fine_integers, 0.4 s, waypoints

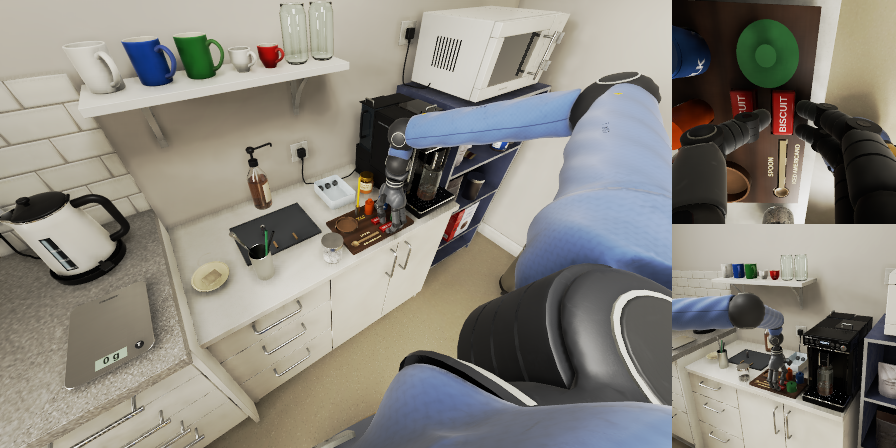R 619 -635 40, -1 0 -100, -100 5 1, 29, tips 0 -27 177, 15 24 178, -15 25 178. Base. Head -34 44. Camera 123 -56 744, 60 -41 -69, -57 -82 0
61866,-63453,4038,21619,-22734,-70,2943,0,-2743,17658,1517,2361,17840,-1517,2538,17811,0,0,0,-6012,7601

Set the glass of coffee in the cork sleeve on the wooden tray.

61852,-63414,5419,21669,-22690,-67,2979,0,-2700,17657,1517,2472,17839,-1517,2511,17799,2,-1,-5,-5841,7542
